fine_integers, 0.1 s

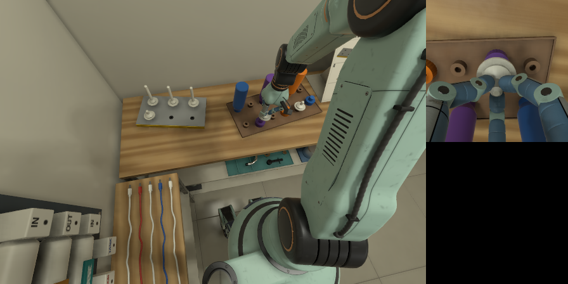R 390 -128 918, 0 0 -100, 45 89 0, 6, tips 0 -12 146, 9 6 146, -10 6 145. Base. Head -14 64. Camera 32 195 1507, 42 -11 -90, -25 -97 0
38963,-12806,91837,-7293,-30555,-19,638,0,-1161,14560,881,569,14575,-986,587,14532,0,0,0,-2509,11186

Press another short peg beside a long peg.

39275,-7517,91637,-7936,-30305,-22,1461,0,1039,13160,-1719,-1131,12375,1614,-913,12432,3,-1,-1,-2509,11181
